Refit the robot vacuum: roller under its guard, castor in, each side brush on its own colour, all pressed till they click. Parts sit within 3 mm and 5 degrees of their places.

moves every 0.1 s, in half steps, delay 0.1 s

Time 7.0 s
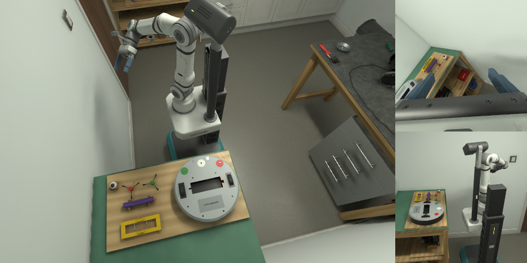C561 R397688444464548420430542557110e489628439

hold
hold
hold
R479510494504508505460 B500500500
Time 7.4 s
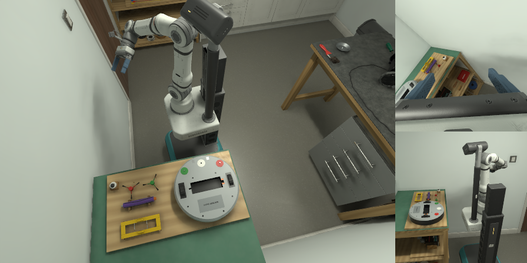C561 R395688443464548420430542557110e487628438

R452522485509516508460
R424534477516528513460
R404540475520538515500
R393542471521544516460
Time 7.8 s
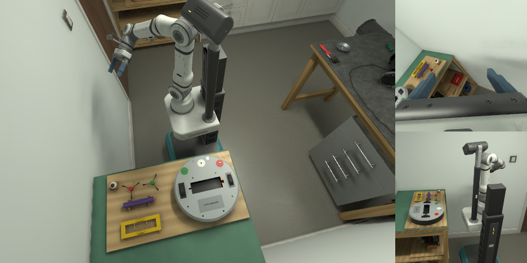C561 R387691441454550427434535566100e488628439

R396538471520548515500
R407534468520550512500
R420532462519550508500
R433528449518548503500
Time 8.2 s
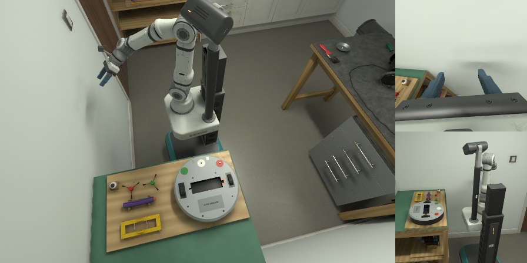C561 R366699434430553452455519587064e489628445

R445528436517546499500
R466526417517540496500
R483524400515532493500
R501522391512524490500
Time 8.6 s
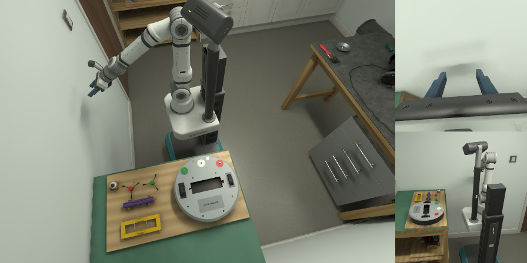C561 R354705422419556483485508598060e481627450

R511520387508518488500
R521518387507512489500
R527518388507506489500
R535518388505504488500
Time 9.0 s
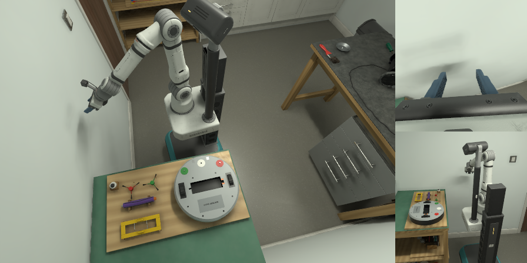C561 R356709399422563498499502600060e469627445

R539518390504502489500
R545518391502500490500
R549518393502498490500
R553518394502496490500
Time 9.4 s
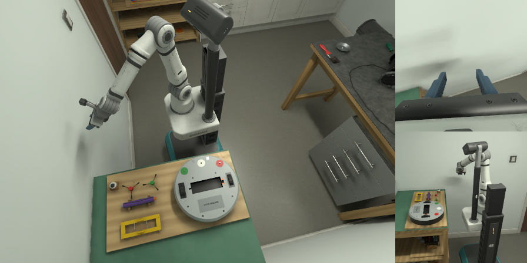C561 R364713376427569502501498600060e462628436

R557518396502496490500
R561518398501496489500
R565518400500496490500
R568518403500494490500
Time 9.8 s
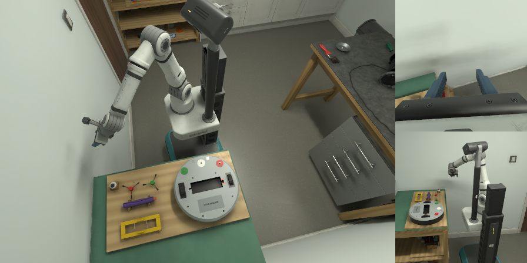C561 R376716355432573502499496600060e459631424

R571520406500494490500
R575520408500492490500
R577522408500492490500
R581520413500492490500
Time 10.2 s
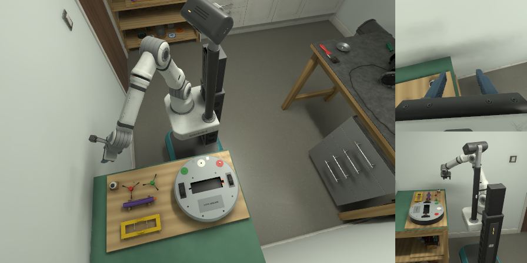C561 R390720336437578499494496600060e459634413

R582522414500492490500
R585522418500492490500
R589522419498492491500
R593524424498490491500
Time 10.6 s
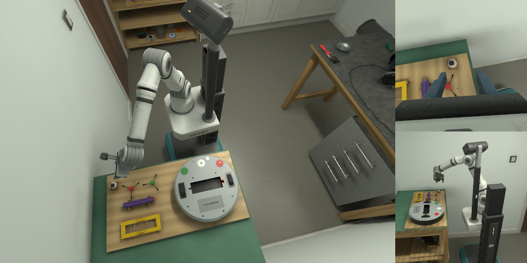C561 R407725318443582496489497599060e461639402

R594524428498490491500
R594524431500490490500
R590522437500492490500
R578518450499492493500
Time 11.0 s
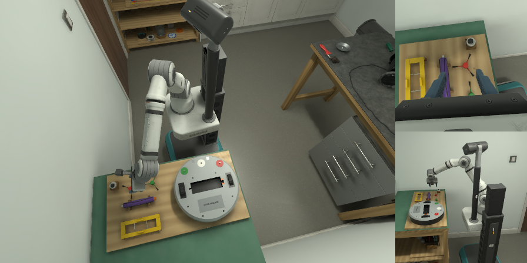C561 R426729303448585492482498598060e466644393

R559514465498494494500
R533508481
hold
hold
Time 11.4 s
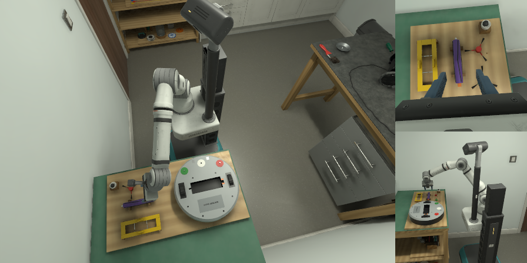C561 R439733295452587490478500598060e470647387

hold
hold
R489518496497500500486
R480540491494500499500
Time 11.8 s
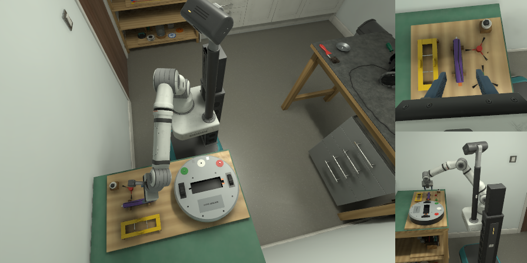C561 R439733295452587490478500598060e470647387

R466566487493500498500
R462576485490498498500
R463574486490498498500
R470562488492500499500
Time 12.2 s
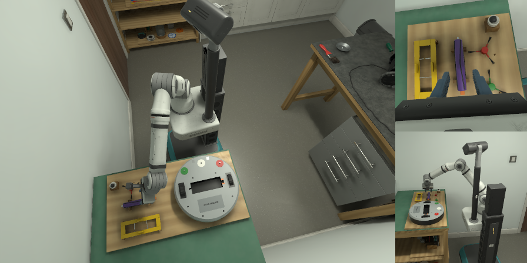C561 R433744292453587485478505597046e467651384

R477548491494500499500
R480538491
R482530494497500500500
R485528494
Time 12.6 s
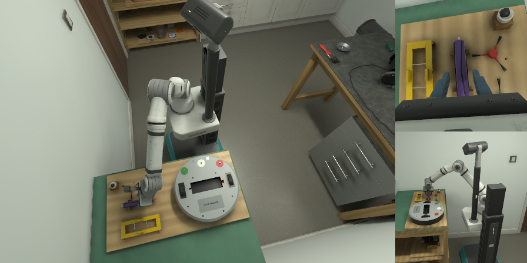C561 R427755290454587482478509597046e464655379

R489520496
R493512498
hold
hold
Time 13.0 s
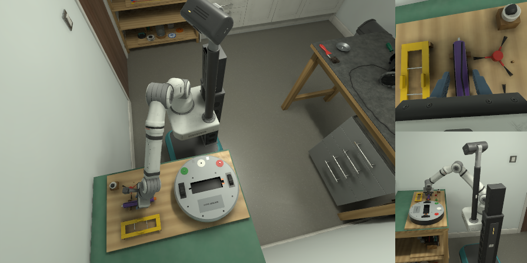C561 R425759289454587481478510597046e463657377

R500500500500500500460
R500500500500500500460
R500500500500500500460
R500500500500500500460
R500500500500500500465
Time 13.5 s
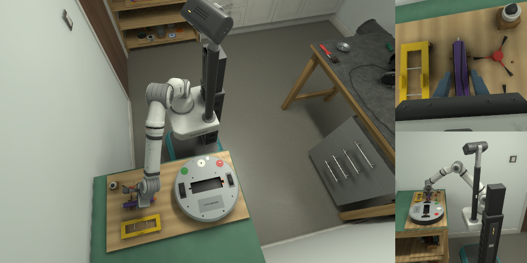C561 R425759289454587481478510597035e463657377

hold
hold
hold
R502474499
R506448501
